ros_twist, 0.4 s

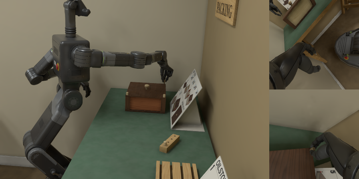R 667 24 142, -4 0 -100, 88 47 -3, 7, tips 15 34 124, 23 55 125, 6 58 125, -10 43 56, -22 42 51. L 145 338 -17, 0 0 -100, -71 71 0, 51, tips 15 -14 125, 24 -79 126, 6 -80 126, -10 -41 66, -22 -39 59. Base. Camera -396 -1778 766, 40 86 -32, 91 -41 3

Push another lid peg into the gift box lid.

right_twist: {linear: {x: 0.002, y: 0.001, z: -0.022}, angular: {x: 0.00, y: 0.00, z: 0.00}}
right_gripper: {position: 0.000}
right_thumb: {thumb_x: 0.000, thumb_y: 0.000, thumb_z: 0.000}
right_index: {index_x: 0.000, index_y: 0.000, index_z: 0.000}
right_middle: {middle_x: 0.000, middle_y: 0.000, middle_z: 0.000}
right_ring: {ring_x: 0.000, ring_y: 0.000, ring_z: 0.000}
right_little: {little_x: 0.000, little_y: 0.000, little_z: 0.000}
left_twist: {linear: {x: 0.000, y: 0.000, z: 0.000}, angular: {x: 0.00, y: 0.00, z: 0.00}}
left_gripper: {position: 0.051}
left_thumb: {thumb_x: 0.000, thumb_y: 0.000, thumb_z: 0.000}
left_index: {index_x: 0.000, index_y: 0.000, index_z: 0.000}
left_middle: {middle_x: 0.000, middle_y: 0.000, middle_z: 0.000}
left_ring: {ring_x: 0.000, ring_y: 0.000, ring_z: 0.000}
left_little: {little_x: 0.000, little_y: 0.000, little_z: 0.000}
cmd_vel: {linear: {x: 0.000, y: 0.000}, angular: {z: 0.000}}
